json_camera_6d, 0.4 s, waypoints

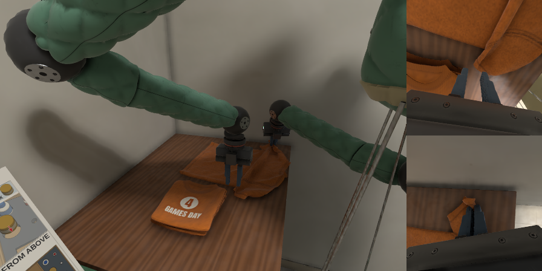R 329 35 1144, 7 66 75, 100 0 -9, 3. L 100 152 805, 1 95 30, 94 10 -34, 26. Base. Camera 501, -4 -93 -38
{"right": {"position": [0.329, 0.035, 1.144], "rotation": [0.060, -0.755, 0.653, 0.996, 0.000, -0.091], "gripper": 0.003}, "left": {"position": [0.100, 0.152, 0.805], "rotation": [0.351, -0.284, 0.893, 0.937, 0.099, -0.336], "gripper": 0.026}, "base": [0.000, 0.000, 0.000]}

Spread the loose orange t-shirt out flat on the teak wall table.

{"right": {"position": [0.329, 0.035, 1.144], "rotation": [0.061, -0.755, 0.653, 0.996, 0.000, -0.092], "gripper": 0.000}, "left": {"position": [0.099, 0.143, 0.802], "rotation": [0.351, -0.283, 0.893, 0.936, 0.098, -0.337], "gripper": 0.026}, "base": [0.000, 0.000, 0.000]}
